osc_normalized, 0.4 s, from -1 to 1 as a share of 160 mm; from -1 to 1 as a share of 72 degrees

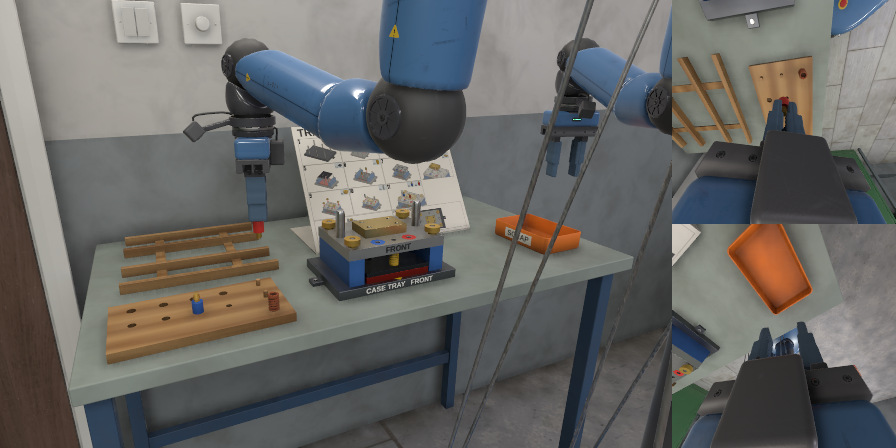R 355 -362 184, 0 0 -100, -46 -89 0, 37. L 429 290 173, 0 0 -100, -92 40 0, 8. Base. Camera -254 520 384, 83 -46 -31, -48 -88 -1

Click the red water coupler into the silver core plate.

[0.000, 0.000, 0.000, 0.000, 0.000, 0.000, 0.21, -0.066, -0.561, 0.040, 0.003, -0.004, 0.024, 1.00, 0.000, 0.000, 0.000]
